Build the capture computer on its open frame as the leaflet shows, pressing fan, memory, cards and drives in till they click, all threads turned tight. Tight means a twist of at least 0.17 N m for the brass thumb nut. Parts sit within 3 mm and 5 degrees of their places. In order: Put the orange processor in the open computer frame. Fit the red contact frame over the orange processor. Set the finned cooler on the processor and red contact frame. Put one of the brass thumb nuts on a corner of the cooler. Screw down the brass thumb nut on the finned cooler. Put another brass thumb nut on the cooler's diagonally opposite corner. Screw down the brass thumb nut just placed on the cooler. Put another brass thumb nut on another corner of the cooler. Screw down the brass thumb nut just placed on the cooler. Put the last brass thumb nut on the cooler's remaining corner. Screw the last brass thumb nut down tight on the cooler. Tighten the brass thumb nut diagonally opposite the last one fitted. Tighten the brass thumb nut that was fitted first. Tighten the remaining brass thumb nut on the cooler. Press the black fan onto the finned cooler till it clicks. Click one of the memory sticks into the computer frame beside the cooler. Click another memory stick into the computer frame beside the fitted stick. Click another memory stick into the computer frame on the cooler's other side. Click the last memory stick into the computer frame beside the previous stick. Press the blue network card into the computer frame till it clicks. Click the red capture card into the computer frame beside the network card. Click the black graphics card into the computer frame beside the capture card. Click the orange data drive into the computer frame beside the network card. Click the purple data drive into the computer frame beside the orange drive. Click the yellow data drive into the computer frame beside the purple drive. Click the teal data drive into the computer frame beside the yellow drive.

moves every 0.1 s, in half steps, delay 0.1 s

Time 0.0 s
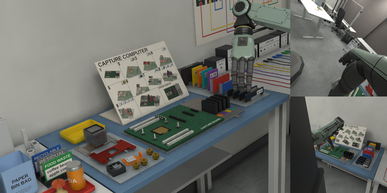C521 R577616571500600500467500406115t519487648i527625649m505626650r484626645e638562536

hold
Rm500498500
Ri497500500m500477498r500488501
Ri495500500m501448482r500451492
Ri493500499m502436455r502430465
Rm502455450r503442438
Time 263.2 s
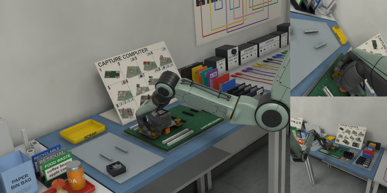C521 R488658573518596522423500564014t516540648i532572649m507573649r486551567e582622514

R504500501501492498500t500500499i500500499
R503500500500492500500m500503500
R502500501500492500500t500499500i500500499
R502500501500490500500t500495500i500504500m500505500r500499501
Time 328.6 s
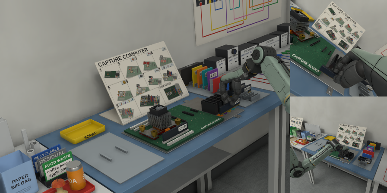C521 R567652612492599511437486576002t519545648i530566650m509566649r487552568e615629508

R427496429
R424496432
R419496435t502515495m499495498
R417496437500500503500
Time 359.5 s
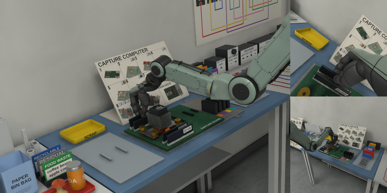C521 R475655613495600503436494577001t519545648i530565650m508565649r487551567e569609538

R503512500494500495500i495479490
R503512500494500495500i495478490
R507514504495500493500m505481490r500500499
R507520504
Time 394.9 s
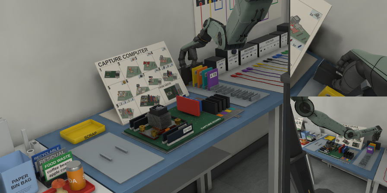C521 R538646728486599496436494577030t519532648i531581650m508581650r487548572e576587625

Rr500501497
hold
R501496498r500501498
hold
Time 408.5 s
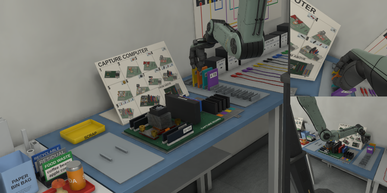C521 R547634693491599512463485592017t519538648i531574650m508574650r487549580e578581574

R529494574503468497500
R524498562503472497500
R515508541504480498500
R509516523503490500500
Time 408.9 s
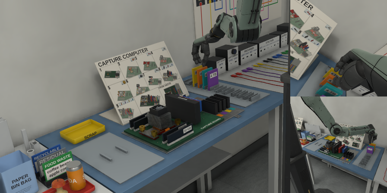C521 R553634709490599512441484579017t519538648i531574650m508574650r487549580e581571596

R504512508
hold
hold
hold
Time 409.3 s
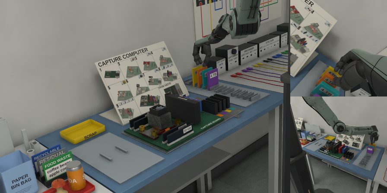C521 R555636712489599512438484576017t519538648i531574650m508574650r487549580e582568601

R500516500
R500530500500498500500
R500532500
R500526500
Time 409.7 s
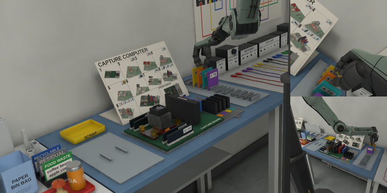C521 R555639712489599512437484576017t519538648i531574650m508574650r487549580e583567602

R501516498
R500504500
hold
Rt500502500i500497500m500498500
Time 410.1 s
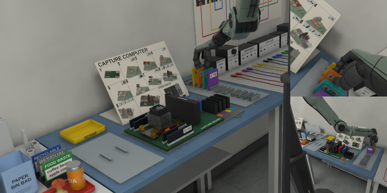C521 R555643712489599512437484576017t519538648i531574650m508574650r487549580e583566603

Rt500505500i500494500m500495500
Ri500494500m500495500
Rt500504500i499493500m500495500
Rt500499500m500495500
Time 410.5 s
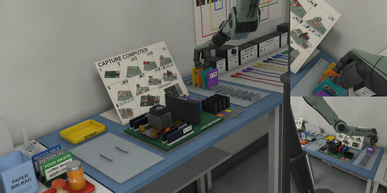C521 R555643712489599512437484576009t519542649i531569650m508570650r487549580e583566603

Rt500501500i499497499m500499500
Rt501508498i499496498m500498499r500500499
Rt502515496i499495498m500497498r500500496
Rt502517494i499493497m500494497
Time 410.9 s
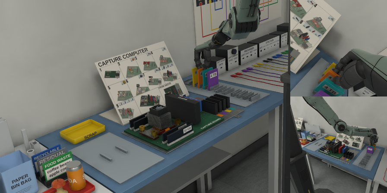C521 R555643712489599512437484576007t519541649i531566650m508567650r487549579e583566603

Ri499492497r500500496
Ri498491497m499493497r500500497
Rt501515495r500500497
Rr500500497
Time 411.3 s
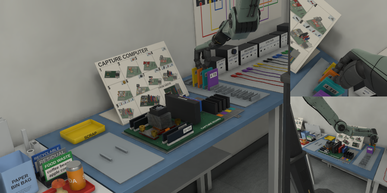C521 R555643712489599512437484576005t520543648i531567650m509567650r487549574e583566603

R500496500r500501497
R499480502497500497500
R499458502494500495500r500501497
R499434502494500495500
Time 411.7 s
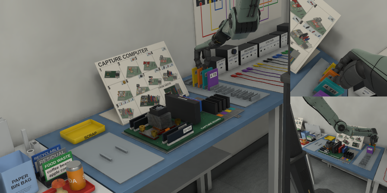C521 R555641712490599511437485576005t519543648i531566650m508567650r487549571e582567603

R500416500
R501402498498500499500r500502499
R500400494498502499500
R497412485498508499500
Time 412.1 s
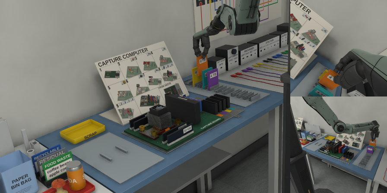C521 R555624712492599509437488577005t519543648i531566650m508567650r487550568e582568601

R498432472500514500500
R495462456499522502500
R495486444499528502500
R496506436498532499500
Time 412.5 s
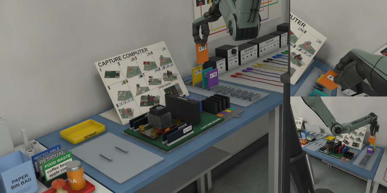C521 R554609707493599510446488583005t519543648i531566650m508567650r487552568e581572594

R493518434498534499500
R493524434500536500500
R494524432500536500500
R494522432498536499500
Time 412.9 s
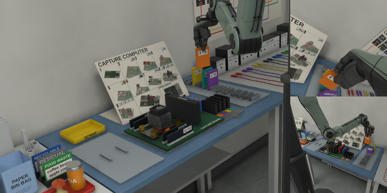C521 R553612692496599511469488594005t519543648i531566650m508567650r487552568e578581576

R494524432497536500500
R494524432499534502500
R494524432498534499500
R494524432498536499500
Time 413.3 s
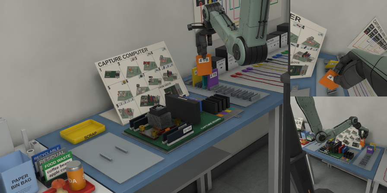C521 R552617677498599511496489599005t519543648i531566650m508567650r487552568e578585560

R494524432498536499500
R494524432498536499500
R494522435499536502500
R494522435499534502500
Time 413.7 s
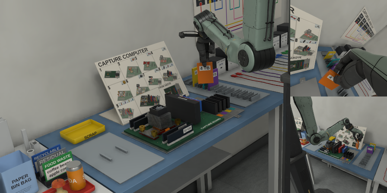C521 R551622662502599511523489597005t519543648i531566650m508567650r487552568e579586548

R496520434498534499500
R494516432498536499500
R493510434497536500500
R494504435497536500500
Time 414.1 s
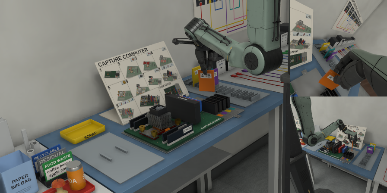C521 R550626647505599511548488587005t519543648i531566650m508567650r487552568e582587541

R494498435497536500500
R495496441497532500500
R496498452497526500500
R496508468497516500500
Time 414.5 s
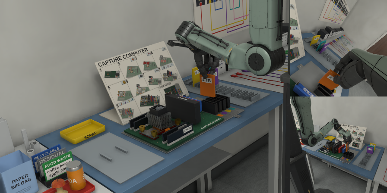C521 R550626633507599509570488571005t519543648i531566650m508567650r487552568e584587540

R497518482494510500500
R499516492
hold
hold
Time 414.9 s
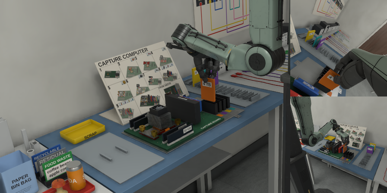C521 R549628628507599507576490564005t519543648i531566650m508567650r487552568e584587540

hold
R500502500503502500500
R500506503504506498500
R500512503504506498500
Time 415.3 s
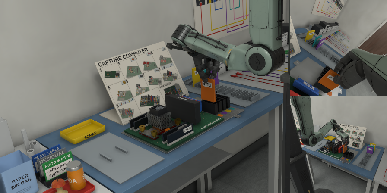C521 R549629628508599508576489564005t519543648i531566650m508567650r487552568e584587540

R502518501
R500526500
R500534500
R500540500
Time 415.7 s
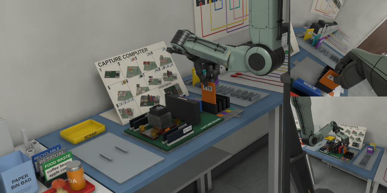C521 R549634629509599509578488562005t519543648i531566650m508567650r487552568e583587540

R501544498
R500536500
R500524500
R498514499
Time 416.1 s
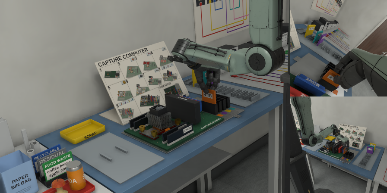C521 R549641629509599509578488562004t519543648i531566650m508567650r487552568e584587540

hold
hold
R500506500
R500502500t502511497i499494498m500494497
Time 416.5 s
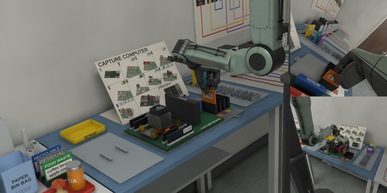C521 R549642629508599509578488562004t518543648i530566650m508567650r487552568e584586540

R500500500t501504499i500498499m500498499
Rt500499500i500501500m500501500
hold
Rm500501500
Rt500499500i500501500
Rt500498500i500503500m500502500
Rt500497500m500502500
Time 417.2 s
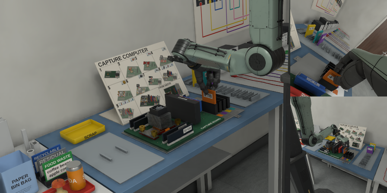C521 R549642629508599509578488562008t518541648i531568651m508569650r487552568e584587540

Rt500499500r500500501
Ri500503500m500501500r500498505
R500498500t501501500i500502499m500501500r500497508
R500486500r500497508
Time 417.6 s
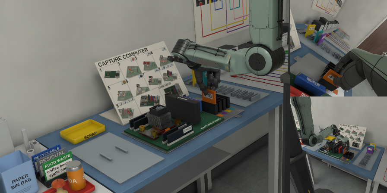C521 R549642629508599509578488562013t518539648i531571651m508571650r487551570e584587540

R500476500r500499506
R500482500
Rr500500502
hold
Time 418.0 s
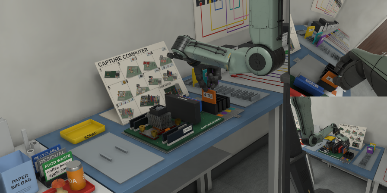C521 R549638629508599509578488562013t519540648i531573650m508572650r487548578e584587540

Rr500500501
R500498500t500498500i500501500m500502500
R502486504500496500500
R503476513501492498500
R507480526501484498500
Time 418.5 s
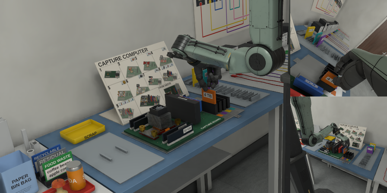C521 R549637629508599509577488563016t519539648i531573650m508573650r487548580e584587540

R509492539500476500500
R513500547500468500500
R515500554503464500500
R515498557503462500500
